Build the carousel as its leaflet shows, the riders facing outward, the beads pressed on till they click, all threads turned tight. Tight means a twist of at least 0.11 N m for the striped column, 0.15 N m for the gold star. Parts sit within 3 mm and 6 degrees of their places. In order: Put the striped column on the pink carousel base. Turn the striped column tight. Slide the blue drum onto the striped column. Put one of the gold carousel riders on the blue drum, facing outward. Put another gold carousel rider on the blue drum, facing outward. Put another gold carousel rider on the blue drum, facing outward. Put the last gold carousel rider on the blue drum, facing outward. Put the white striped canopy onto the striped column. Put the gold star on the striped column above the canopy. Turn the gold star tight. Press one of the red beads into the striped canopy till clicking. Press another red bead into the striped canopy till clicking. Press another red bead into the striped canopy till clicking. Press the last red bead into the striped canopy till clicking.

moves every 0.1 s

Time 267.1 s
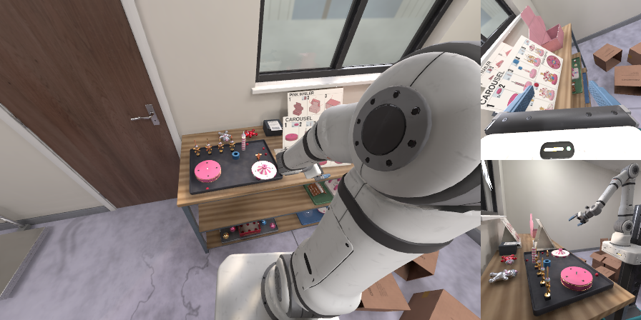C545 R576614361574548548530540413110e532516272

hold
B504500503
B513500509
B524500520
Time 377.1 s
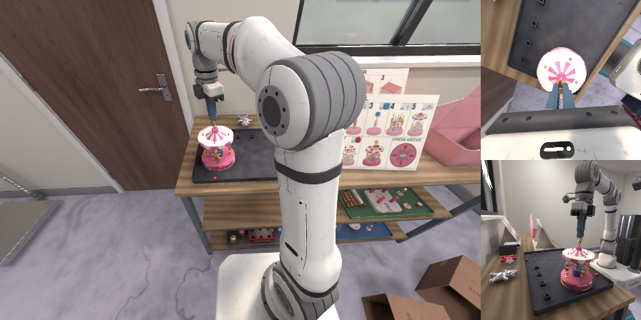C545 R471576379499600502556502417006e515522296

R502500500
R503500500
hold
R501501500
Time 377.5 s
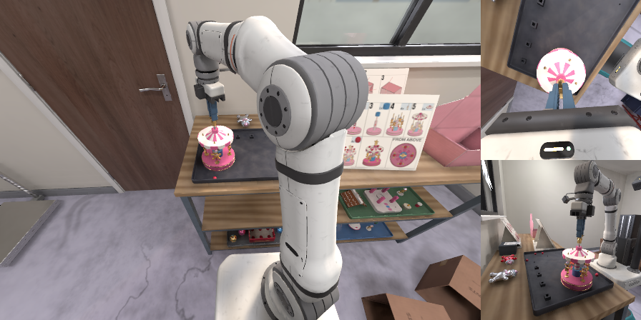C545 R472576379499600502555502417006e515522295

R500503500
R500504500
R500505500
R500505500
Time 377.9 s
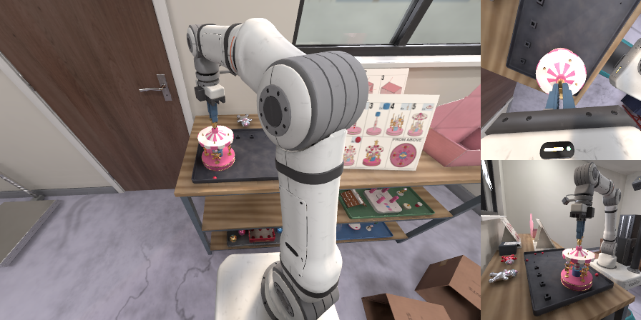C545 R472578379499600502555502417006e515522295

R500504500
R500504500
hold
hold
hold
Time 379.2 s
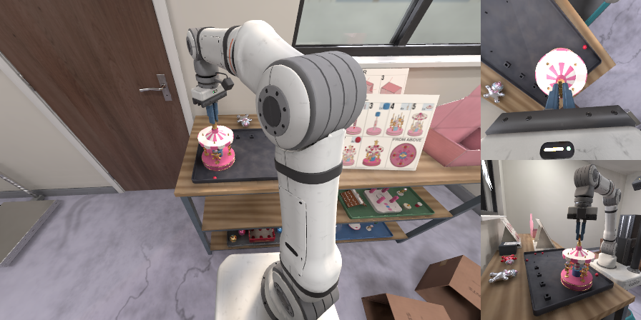C545 R472579379500600502431502427006e515522296

R500501500501560501500
R501501500501560501500
R501501501501561500500
R501501501501561500500
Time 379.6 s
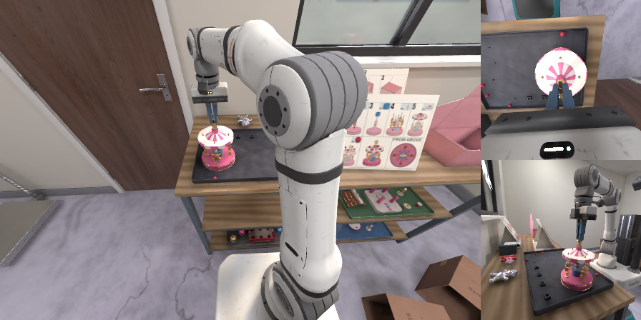C545 R472579379500600502400500502006e515522296

R501501500501561500500
R501501500501561500500
R501501500501561500500
R501501500501561500500
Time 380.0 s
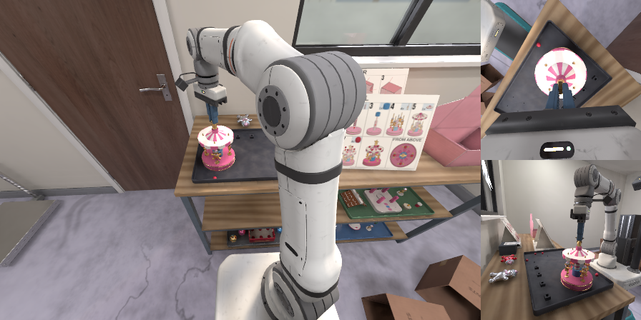C545 R472579379500600502435499576006e515522296

R501501500501561500500
R501501500500561500500
R501501500500561500500
R501501500501560500500
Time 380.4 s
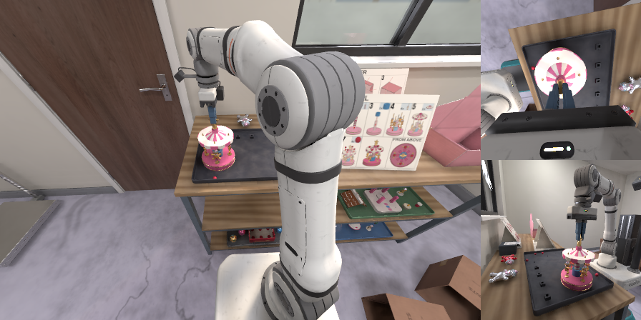C545 R472579379500600502503498600006e515522296

R501501500501560500500
R501501500501557501500
R501501500500538501500
R501501499500516500500
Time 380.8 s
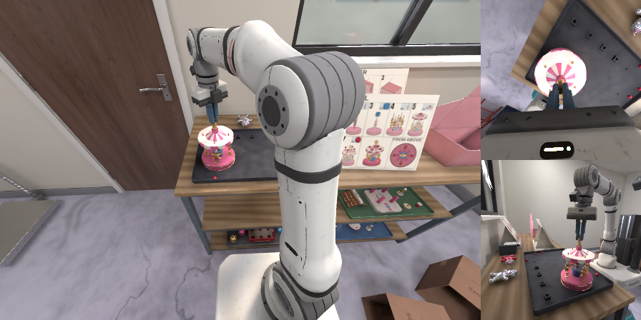C545 R472579379500600502575499566006e515522296

hold
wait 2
R501501499500500500540
R501501499500500500540
R501501500500500500540
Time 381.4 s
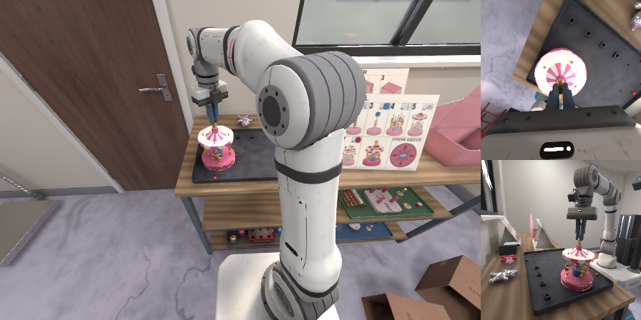C545 R472579379500600502577499564007e515522296

R501501500500500500540
hold
hold
hold
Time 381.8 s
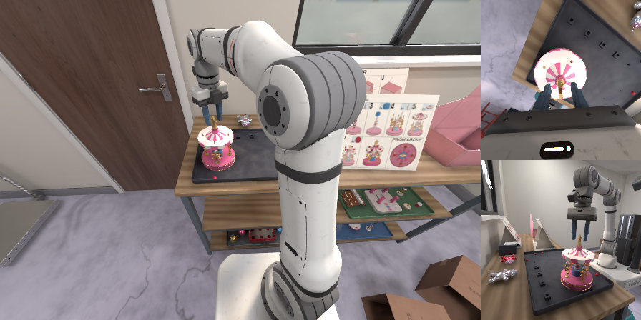C545 R472579379500600502577499564039e515522296

hold
R500500500500487500500
R500500500500463499500
R500500500500444499500
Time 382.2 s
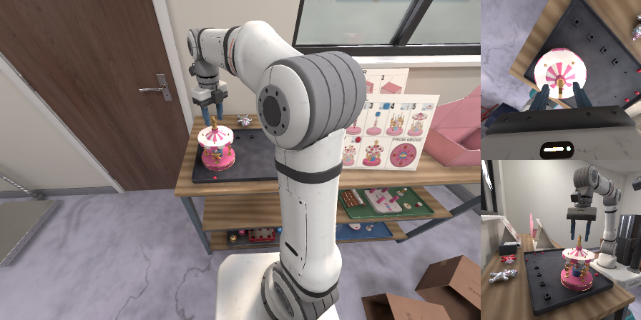C545 R472579379500600502562499579047e515522296

R500500499500436499500
R500499499500435500500
R500499500500435500500
R500500501499436500500
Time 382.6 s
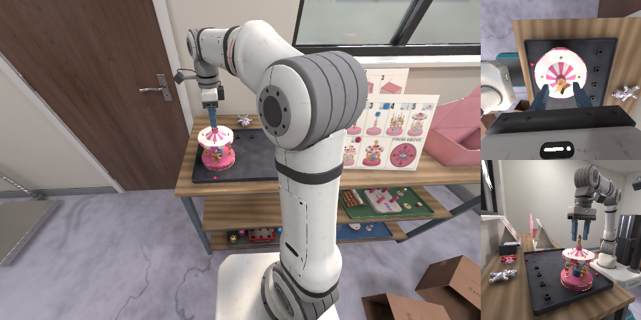C545 R472579379500600502477498597047e515522295

R500500500499436499500
R500500500500435499500
R500500499500435499500
R501500500500435500500
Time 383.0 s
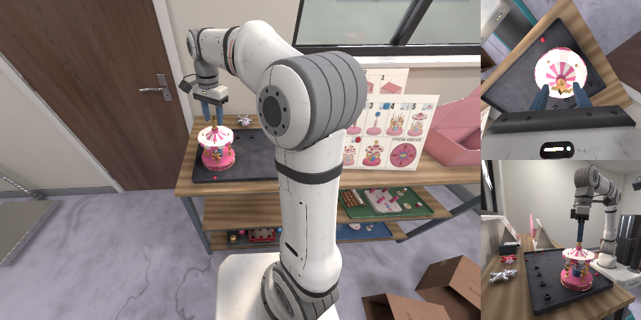C545 R472579379500600502410499543047e515522295

R500500500499436500500
R500499500500436499500
R500500500500436499500
R500500500500435499500
